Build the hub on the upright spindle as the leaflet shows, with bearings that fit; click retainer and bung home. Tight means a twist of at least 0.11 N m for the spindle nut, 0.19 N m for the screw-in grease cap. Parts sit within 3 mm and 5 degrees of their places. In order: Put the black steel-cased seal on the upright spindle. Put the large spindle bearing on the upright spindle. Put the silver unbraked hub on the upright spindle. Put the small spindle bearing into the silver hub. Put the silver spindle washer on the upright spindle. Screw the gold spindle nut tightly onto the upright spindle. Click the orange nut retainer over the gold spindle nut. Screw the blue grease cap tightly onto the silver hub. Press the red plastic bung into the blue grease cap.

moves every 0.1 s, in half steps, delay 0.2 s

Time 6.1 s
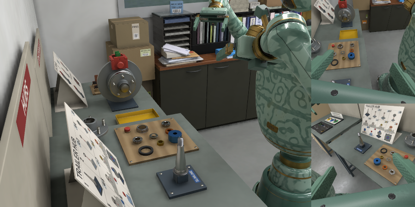C525 R555569574467543416407501537110e616598645 L556564451480548585597523510110e612593391

hold
B502500501
B506498502
B511496504
B516495505
R498500500 L498500500 B521494507
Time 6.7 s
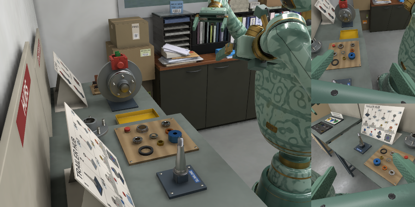C525 R551569573468543415407501536110e612598644 L553564450479548585597523511110e610593390

B525492509
B528491510
B529491510
B529491510
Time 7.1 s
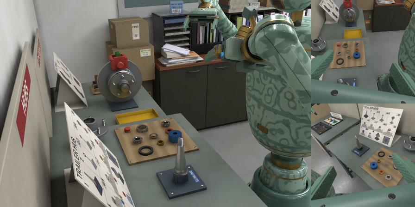C525 R540569570470543415406501534110e598598643 L545564447477548584596523513110e603593389

B529491510
B527492509
B525492508
B521494507
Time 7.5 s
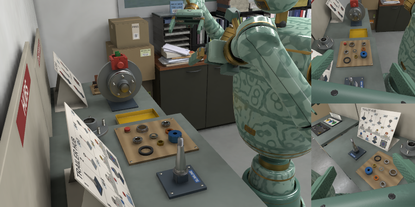C525 R525569566472543414405501531110e582598640 L534564443475548584596523516110e594593386

B516495505
B510497503
hold
hold
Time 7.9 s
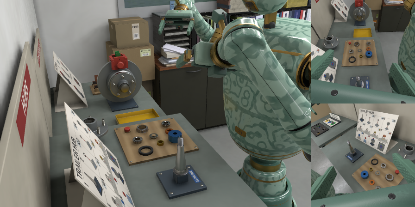C525 R517569563474543413404501529110e572598638 L527564441473548583596523517110e588593385

hold
hold
hold
E500506
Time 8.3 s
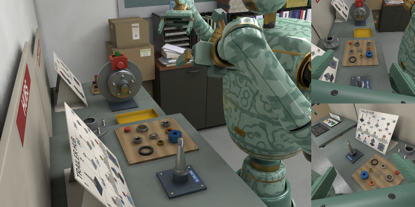C525 R517569563474543413404501529110e572598638 L528564441473548583596523517110e588593385

E500524
E500544
E500551
E500538
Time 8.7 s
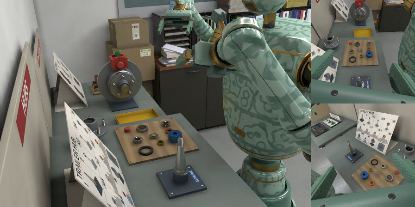C525 R517569563474543413404501529110e572598638 L528564441473548583596523517110e588593385

hold
hold
hold
hold
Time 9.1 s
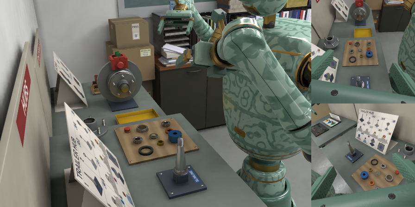C525 R517569563474543413404501529110e572598638 L528564441473548583596523517110e588593385

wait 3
Re520480502
Re542460505
Re550452505
Re547452500
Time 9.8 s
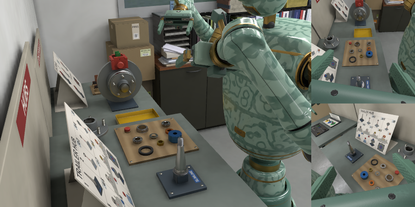C525 R517569563474543413404501529110e577594639 L528564441473548583596523517110e588593385

Re546448497
Re542448495
Re545440491
Re546436487
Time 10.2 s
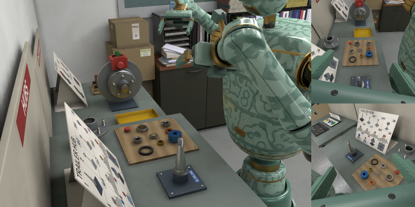C525 R517569563474543413404501529110e587583639 L528564441473548583596523517110e588593385

R502500500500500500500e538440486
R500500498500500500460e532438482
R488522479500492498500e485470501 L497520495499490504500
R473550453501482496500e428498521 L494550491500474508500
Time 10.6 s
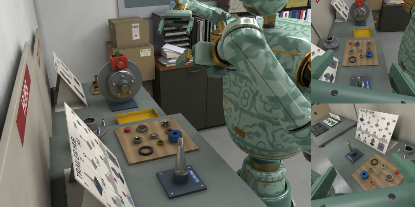C525 R517569563474543413404501529110e595569635 L528564441473548583596523517110e588593385

R467566436497478493500e403506524 L490564488500466510500
R471570433495480493500e407496515 L492562488502466509500
R479566434493484494500e414498508 L496558489505466507500
R483562437489488496500e420506503 L498552489505466505500
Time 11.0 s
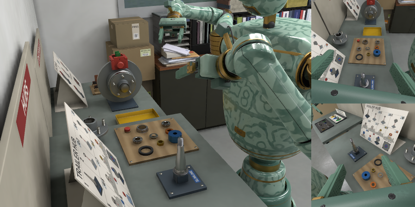C525 R511580553487542410402505517070e577569640 L526574439455546577589529535110e599605384

R484558441487492495500e426514501 L498544489507468506500
R481554445487498495500e431520498 L498540489509470506500
R477552446489504496500 L500534490511472504500
R474550449489508496500 L501530488513472505500
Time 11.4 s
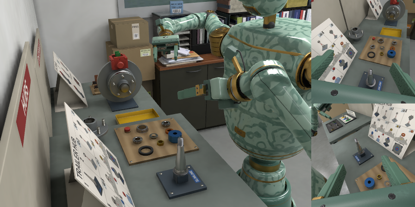C525 R507593539496535406401510508070e561571640 L525585436435540565576530558110e612616386

R471550453491514496500 L501524486513474507500
R466548456493518496500 L501516484515474507500
R462550459495522497500 L502510482517476508500
R457554460499526496500 L502508480518480510500
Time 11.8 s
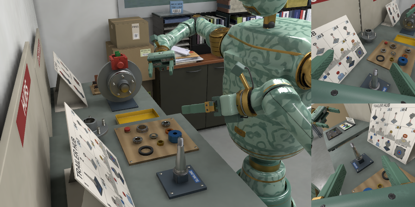C525 R501604528491528404402514514070e547576638 L525591433421531553561526575110e621625391

R457556464503526497500 L504504480518482512500
R459552471505524497500 L504500480516486512500
R459552473507526497500 L506496481516490510500e513536535
R457560472511530496500 L508496481516492512500
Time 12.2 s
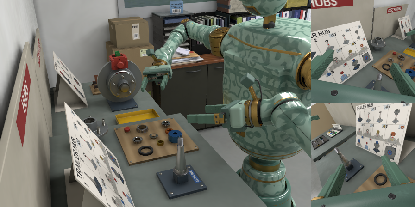C525 R492616520475528407406517530070e534579633 L526593428412518544547519586110e627634398

R457570472516532493500 L510496480518494512500
R459570473520530494500 L512498480518498512500
R465572472522530492500 L514502481516502512500
R471568471524530491500 L516506481513506507500
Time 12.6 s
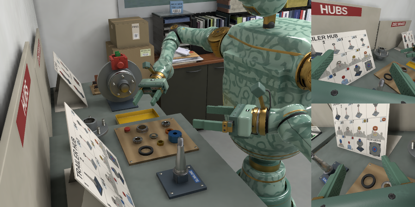C525 R483630514458537417415516551070e521587624 L528592424409505541541511591110e631641407

R480566469529528490500e444550435 L520514484511510504500
R493560468532524486500 L522524484510514500500
R503556466532520482500 L526536485507518495500
R512544464533516480500 L528548484503520488500
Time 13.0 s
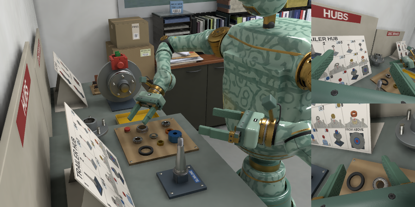C525 R478645507446555436428510569070e509598610 L532595420411496546545504589110e635643411

R525534460533512478500 L532564482496520483500
R535522458532506476500 L535580481487520477500
R539510463525502479500 L535580481482520478500
R525502479515500487500 L521550488487512485500e516478481
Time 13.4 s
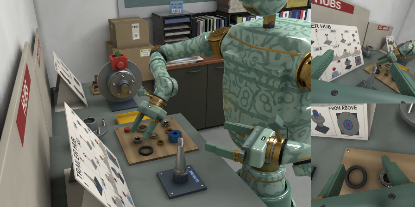C525 R482654499451576457436502577070e499602591 L538607416419505558558500582110e643639408

R510500492508500493500 L509522496493504492500
hold
hold
hold
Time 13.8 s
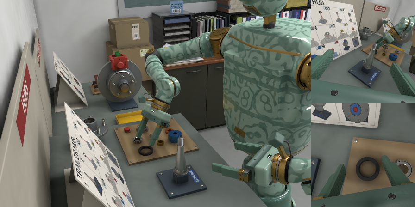C525 R486655495458584466437500577070e497601585 L542617414424517563564500577110e645636405

hold
R502500500
L500498502
hold
hold
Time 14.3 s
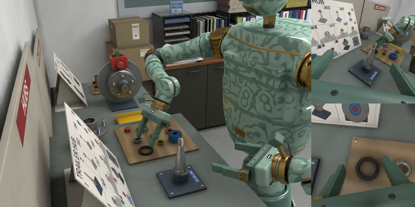C525 R486655495458584466437500577070e497601585 L542616414424517563564500577110e645636405

R499528504
R500556508
R500552508
R501532504500498500500
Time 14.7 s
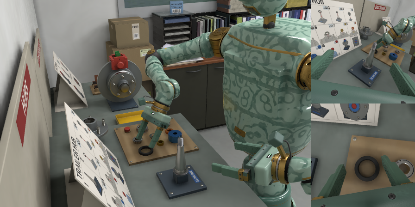C525 R486661496458584466437500578070e498604585 L542616414424517563564500577110e645636405

R502518500
hold
R500502500
hold
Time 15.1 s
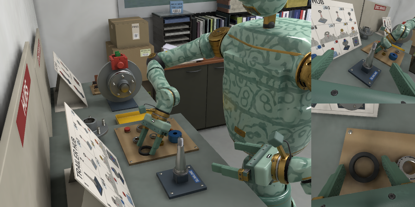C525 R486666496458584465436500577070e499606586 L542616414424517563564500577110e645636405

R500500500500500500496
hold
R500498500500500500496
hold
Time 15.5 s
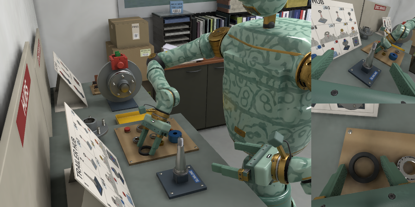C525 R486666496458584465436500577066e499606586 L542616414424517563564500577110e645636405

R502500502500500500496
R502500502
R500500500500500500496
hold
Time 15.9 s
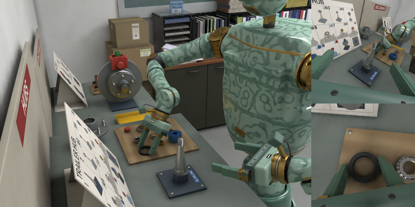C525 R486667496458584465436500577058e499606586 L542616414424517563564500577110e645636405

R500498500500500500496
hold
R500498500500500500496
R500500500500500500505
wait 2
R502498500
R502474500
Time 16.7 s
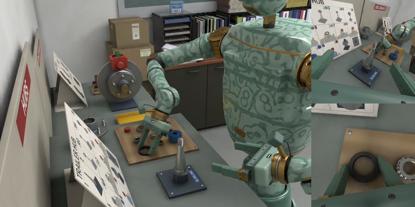C525 R486667496458584465436500577056e499606586 L542616414424517563564500577110e645636405

R502432500
R505402497
R508394491500496500500
R517400477500492500500
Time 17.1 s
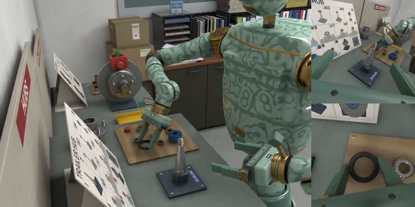C525 R487651496458584465436500577056e497601586 L542616414424517563564500577110e645636405

R529408459500492500500
R541420443500492500500
R550434431500492500500
R553444423500492498500
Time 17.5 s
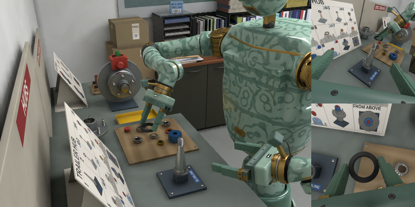C525 R493633486460584462431500573056e492590577 L542616414424517563564500577110e645636405

R556450420500490500500
R558460418500490500500
R561472417500492500500
R559484416500492500500
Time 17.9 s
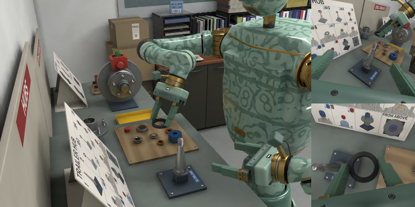C525 R504624470463584460427500568056e490582556 L542616414424517563564500577110e645636405

R556496418498492500500
R546504436498494500500
R526504467498496500500
R508500490
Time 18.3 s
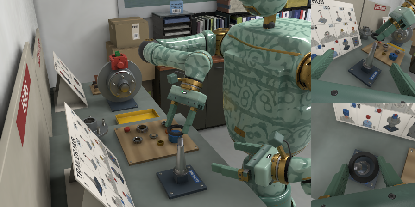C525 R516623453465584459424499565056e495579536 L542616414424517563564500577110e645636405

hold
hold
hold
R497532503
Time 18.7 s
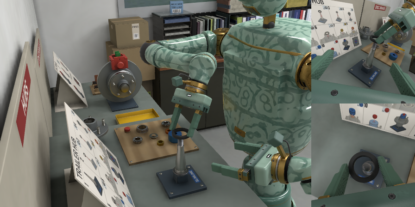C525 R517623452465584458423500564056e495580535 L542616414424517563564500577110e645636405

R494566507
R497582505
R500584502
R500580500
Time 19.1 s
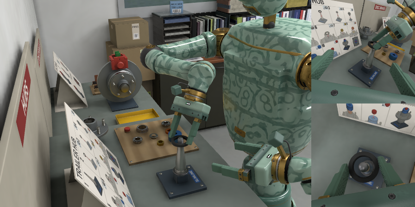C525 R516637453465584458423500564056e495588536 L542616414424517563564500577110e645636405

R500576500
R500558502
R502536502
R502526500
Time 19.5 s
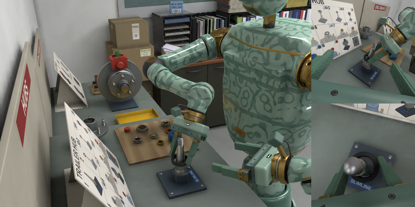C525 R516650453465584458423500564056e497599537 L542616414424517563564500577110e645636405

R500524500
R500522502
R498518502
hold
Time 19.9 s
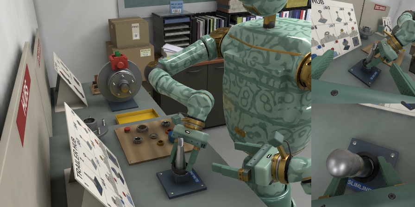C525 R516656453466584458423500564056e498602538 L542616414424517563564500577110e645636405

hold
hold
R500502500500500500512
R500500500
hold
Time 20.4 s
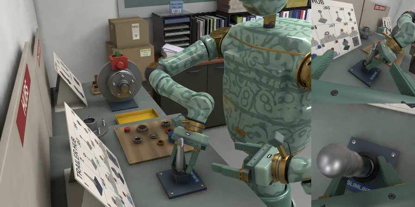C525 R516657453465584458423500564068e498603538 L542616414424517563564500577110e645636405

hold
hold
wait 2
R525476528
R545456557
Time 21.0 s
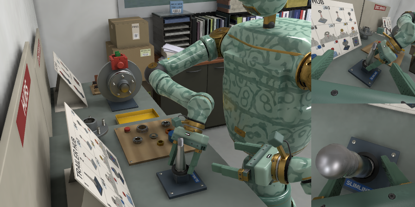C525 R516657453465584458423500564068e498603538 L542616414424517563564500577110e645636405

R544452573e486480528
R528460578
R499474580502504500500
R474488582502508500500
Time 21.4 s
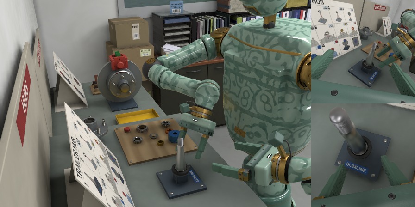C525 R524647467465584457423501564068e495599544 L542616414424517563564500577110e645636405

R455498585502508500500
R446502582500506500500
R436502572500508500500
R427502564502508500500
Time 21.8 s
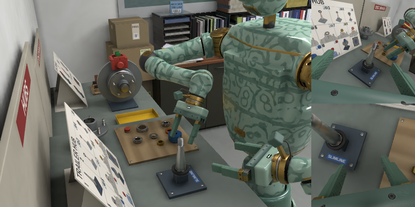C525 R514646487463584459427501568068e492596564 L542616414424517563564500577110e645636405

R425504566502508500500
R425504574500508500500
R431502581500506500500
R436502587500506500500
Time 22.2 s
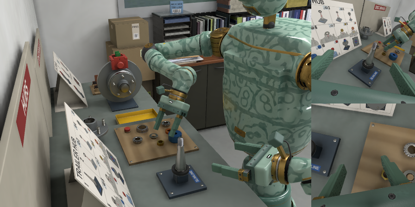C525 R500647499461584462430500572068e496593588 L542616414424517563564500577110e645636405

R444506590500508500500
R456510593502508500500
R468520593502508502500
R479530590500506502500
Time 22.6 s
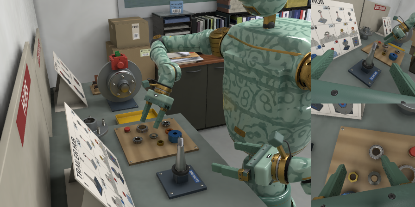C525 R488648519459584464434500575068e507589610 L542616414424517563564500577110e645636405

R479542577500506500500
R476550562500506500500
R484536537500504500500
R492516517
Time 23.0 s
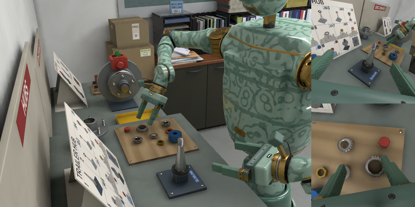C525 R483657535457584466437500578068e518587622 L542616414424517563564500577110e645636405

R499504506502502500500
hold
hold
hold
